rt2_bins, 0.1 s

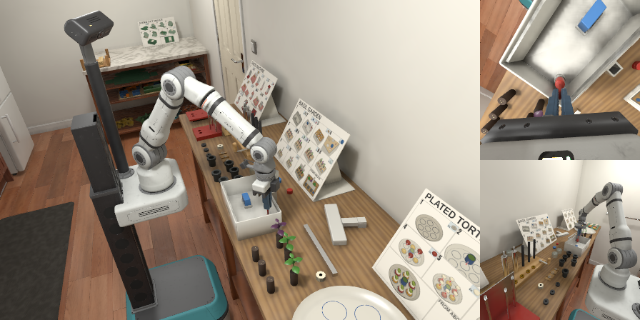R 418 -422 107, 0 0 -100, 75 66 0, 5. Base. Camera 87 -1404 920, 21 83 -51, 95 -30 -10

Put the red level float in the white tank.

0 128 128 127 128 128 128 254 128 128 128
